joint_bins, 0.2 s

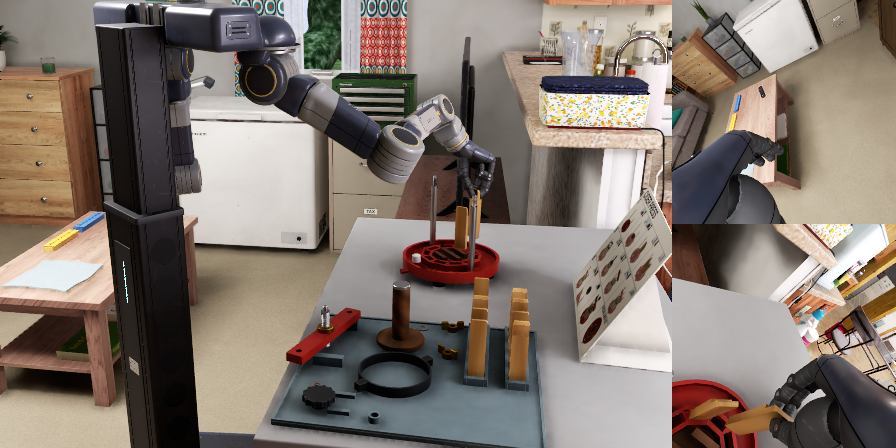R joints 55 62 -81 83 32 -68 38, 596 -338 205, 0 -14 -99, 98 -20 2, 3, tips 15 37 124, 24 55 126, 6 55 125, -10 43 56, -22 42 51. L joints 45 9 18 134 0 -111 -1, 239 450 255, 0 -9 -100, -48 -87 8, 96, tips 15 12 123, 21 -106 124, 4 -106 125, -13 -107 122, -28 -104 102. Torso joints 698. Base. Camera -802 -1464 715, 61 72 -32, 76 -65 -1

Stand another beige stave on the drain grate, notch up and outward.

116 120 124 116 111 128 152 0 128 128 128 128 128 128 128 128 128 128 128 128 128 128 128 128 127 128 128 129 130 128 255 128 128 128 128 128 128 128 128 128 128 128 128 128 128 128 129 128 128 128
